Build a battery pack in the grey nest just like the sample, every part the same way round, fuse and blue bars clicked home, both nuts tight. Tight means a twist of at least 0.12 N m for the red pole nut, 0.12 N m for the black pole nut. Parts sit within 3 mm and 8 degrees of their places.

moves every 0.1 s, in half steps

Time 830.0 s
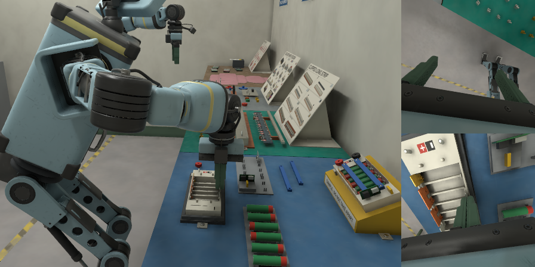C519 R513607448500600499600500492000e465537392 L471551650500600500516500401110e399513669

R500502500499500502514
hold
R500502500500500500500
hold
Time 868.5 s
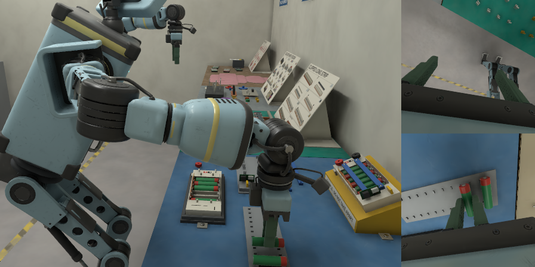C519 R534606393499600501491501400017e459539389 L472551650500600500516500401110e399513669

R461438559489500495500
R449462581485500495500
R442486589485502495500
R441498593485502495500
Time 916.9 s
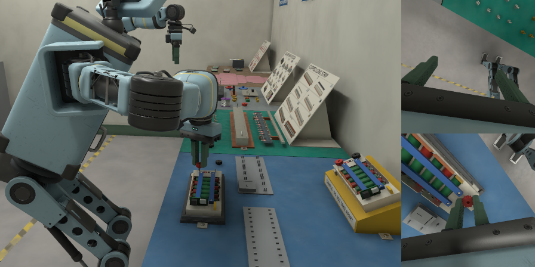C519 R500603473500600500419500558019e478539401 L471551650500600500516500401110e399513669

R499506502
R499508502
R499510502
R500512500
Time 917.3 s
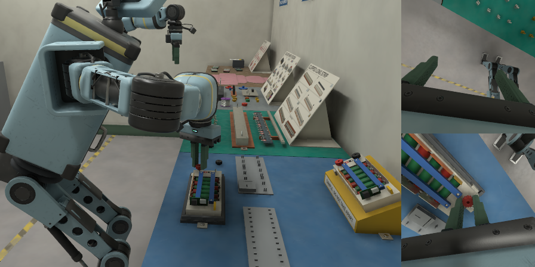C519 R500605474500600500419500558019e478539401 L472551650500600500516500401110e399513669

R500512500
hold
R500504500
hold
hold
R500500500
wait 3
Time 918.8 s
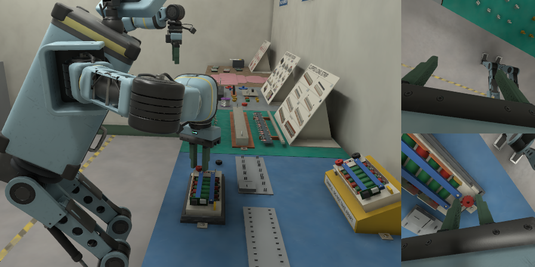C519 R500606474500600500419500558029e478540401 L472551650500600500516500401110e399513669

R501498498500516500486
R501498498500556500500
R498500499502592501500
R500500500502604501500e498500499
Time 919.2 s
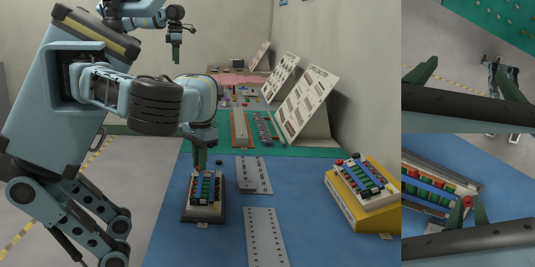C519 R500605473500600500454500589019e478541400 L472551650500600500516500401110e399513669

R500500500500606500500
R500500500500606500495
R500500500500606500500
R500500500500606500500e500500500
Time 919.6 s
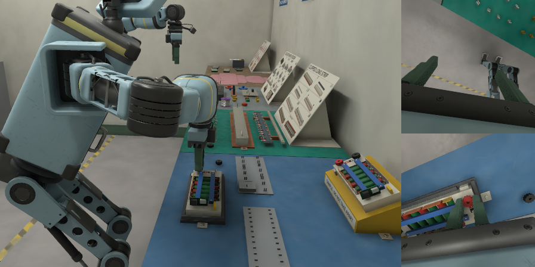C519 R500605473500600500530500596019e478541400 L472551650500600500516500401110e399513669

R500500500500608500500
R500500500500608500500
R500500500501606498500
R500500500501606498500e500496500
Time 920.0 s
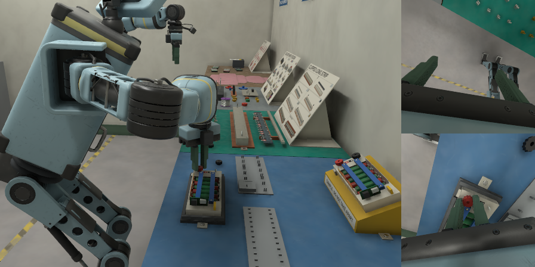C519 R500605473500600500589500546019e478542400 L472551650500600500516500401110e399513669

R500500500500606500500
R499500502500606500500
R500500500500606500500
R500500500500606500500
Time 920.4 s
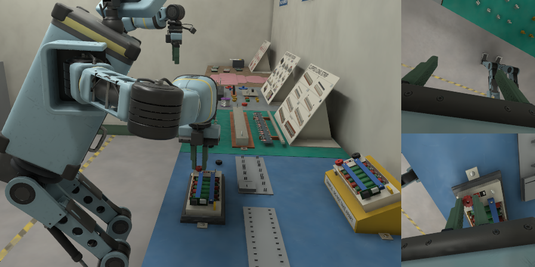C519 R500605473500600499595500470019e478542400 L472551650500600500516500401110e399513669

R502500501501606498500e500498500
R502500501501606498500
R502498501501608498500
R502498501500608500500
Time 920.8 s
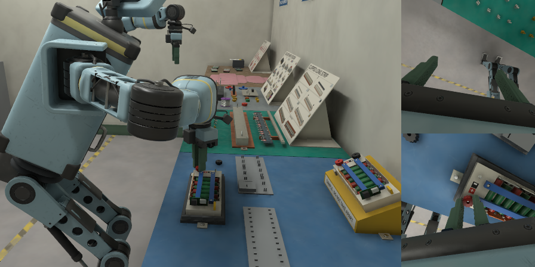C519 R500605473500600499546499411019e478543401 L472551650500600500516500401110e399513669

R502498501501606498500e501498502
R502500501501606498500
R502498501501606498500
R502498501500606500500
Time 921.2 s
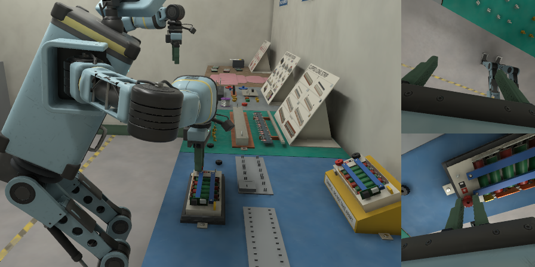C519 R500605473500600499470499405019e478543401 L471551650500600500516500401110e399513669

R500498500501606498500e499500498
R500500500501606498500
R502498501500606500500
R500498500500606500500e500500500
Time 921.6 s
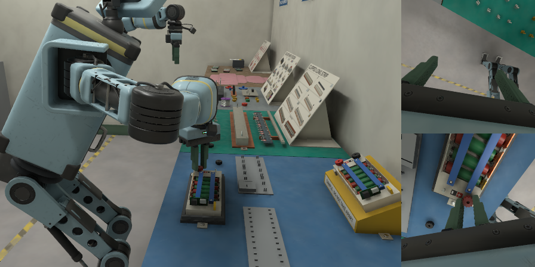C519 R500605474499600499411499454019e478544401 L471551650500600500516500401110e399513669

R500498500501590498500
R500498500501550498500
hold
R500500500500502500500
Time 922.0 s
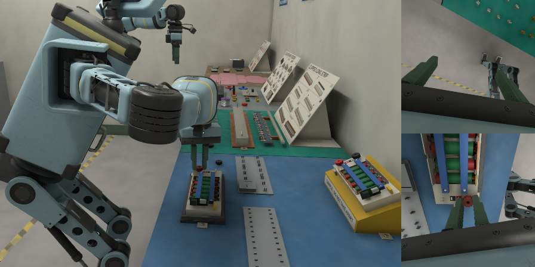C519 R500605473500600499401499484019e478544400 L472551650500600500516500401110e399513669

hold
R500498500500484500511
R500498500500442500500
R500498500500408500500
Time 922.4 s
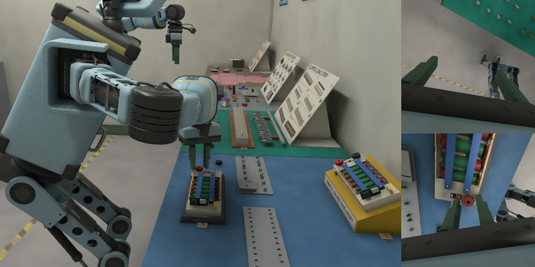C519 R500605473500600499409499458030e478544401 L472551650500600500516500401110e399513669

R500500500500394500500e500494500
R500502500500392500500
R500500500500392500500
R500500500500394500500e500496500
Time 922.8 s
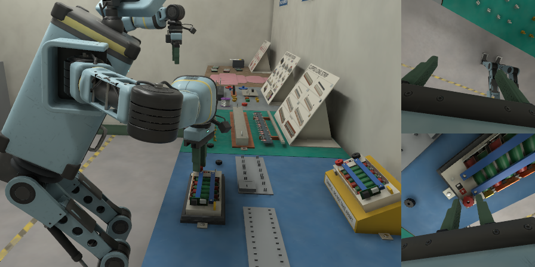C519 R500605474500600500466500406030e478544400 L472551650500600500516500401110e399513669

R500500500500394500500
R500500500499392502500
R500500500499392502500e502494501
R500500500500392500500
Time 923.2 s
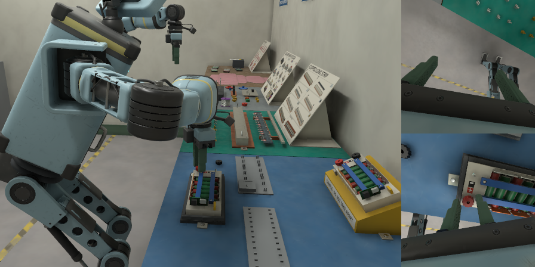C519 R500605474500600500543500410030e478543400 L472551650500600500516500401110e399513669

R500500500500392500500
R500500500498392499500
R500500500500392500500e500496500
R500500500500392500500
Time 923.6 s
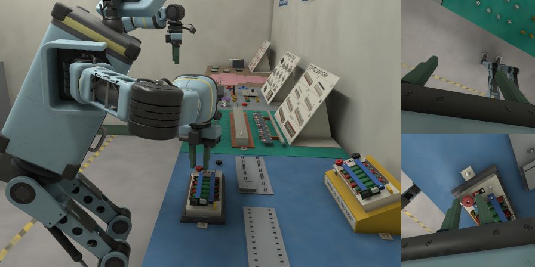C519 R500605474500600500595500468030e478543400 L472551650500600500516500401110e399513669

R500500500500394500500
R500500500500392500500e501496502
R500500500500392500500
R500500500500392500500
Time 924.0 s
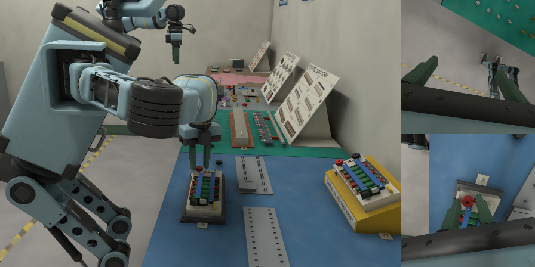C519 R500605474500600500589500546030e478542400 L472551650500600500516500401110e399513669

R498500499500394500500e500494500
R500500500500394500500
R500500500498392499500
R500500500500392500500
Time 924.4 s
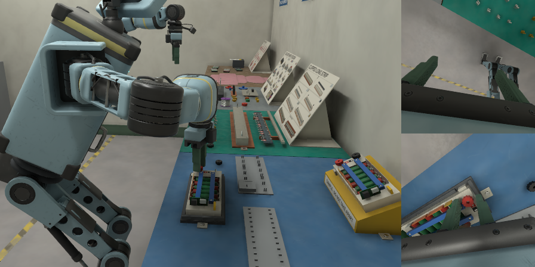C519 R500605474500600500530500595030e478541401 L471551650500600500516500401110e399513669

R500500500500392500500e500494500
R500500500500392500500
R500500500500392500500
R500502500500392500500
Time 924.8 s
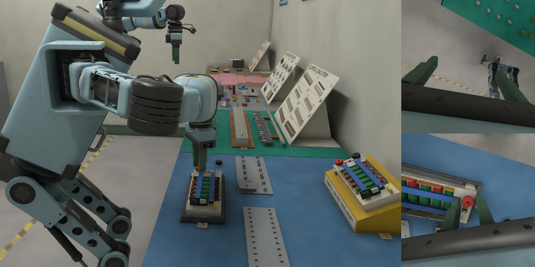C519 R500605474500600500452500588030e478541401 L472551650500600500516500401110e399513669

R500500500500392500500e501496502
R500500500500426500485
R500500500500508500500
R500500500500576500500
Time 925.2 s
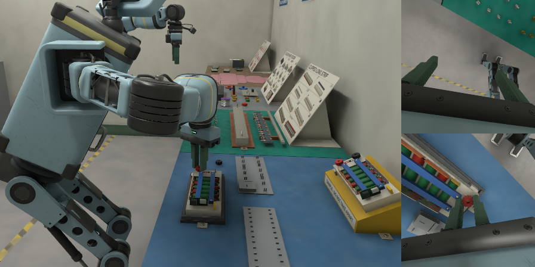C519 R500605474500600500432500574019e478540401 L472551650500600500516500401110e399513669

R500500500500604500500e500500500
R500500500500608500500
R500500500500608500495
R500498500500608500500e500502500
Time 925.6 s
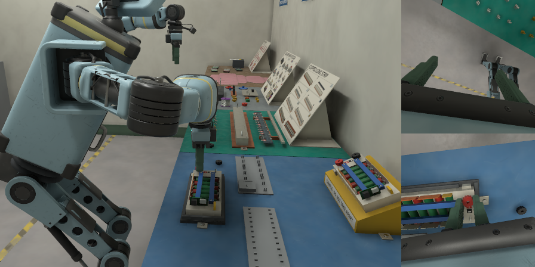C519 R500605473500600500505500600019e478541401 L472551650500600500516500401110e399513669

R500498500500608500500
R500498500501608498500
R500498500501608498500e500496500
R500500500500608500500
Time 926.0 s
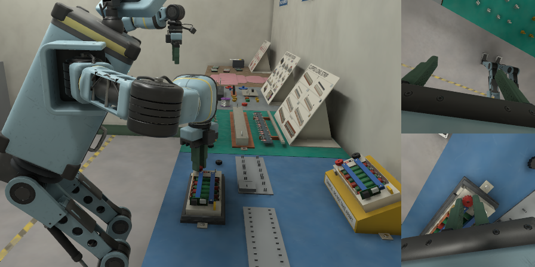C519 R500605473500600500575500566019e478541400 L472551650500600500516500401110e399513669

R500498500500608500500
R500498500500608500500
R500500500501608498500
R500500500501608498500e500496500
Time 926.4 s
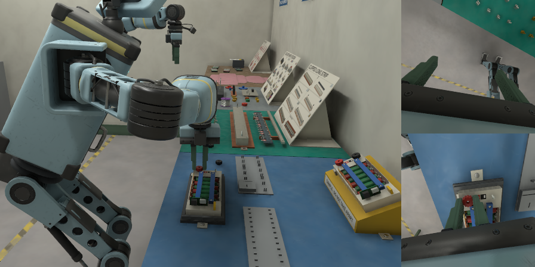C519 R500605473500600499600500492019e478543400 L472551650500600500516500401110e399513669

R500498500500608500500
R500498500500608500500
R500500500501608498500
R502498501501608498500
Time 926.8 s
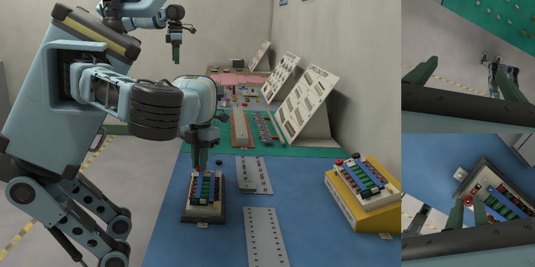C519 R500606473500600499564499423019e478543400 L472551650500600500516500401110e399513669

R502498501500608500500e501498498
R502498501500608500500
R502498501501608498500
R500500500501608498500
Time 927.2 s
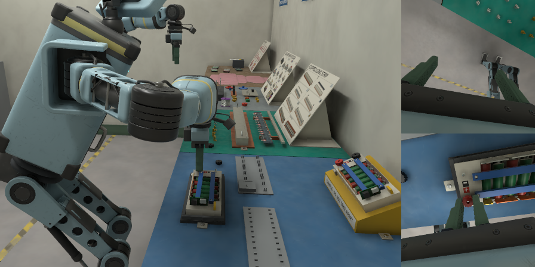C519 R500605473500600499490499401019e478543401 L471551650500600500516500401110e399513669

R500500500501608498500e499498498
R500498500502608501500
R502498501502608501500
R502498501500608500500
